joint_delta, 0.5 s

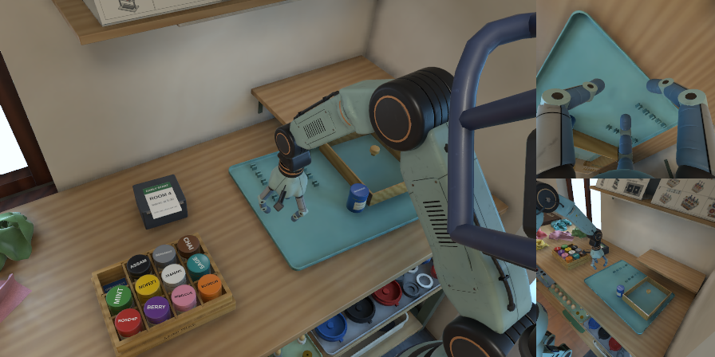R joints 8 35 100 -1 35 -9, 527 -77 115, 9 -3 -100, 100 4 9, 65, tips 0 -41 147, 35 21 146, -35 20 146. Torso joints 311. Base. Camera 15 490 974, 50 -50 -71, -66 -75 5

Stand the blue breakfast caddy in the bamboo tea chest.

R637492526529463453501t500500500i501500500m500500500
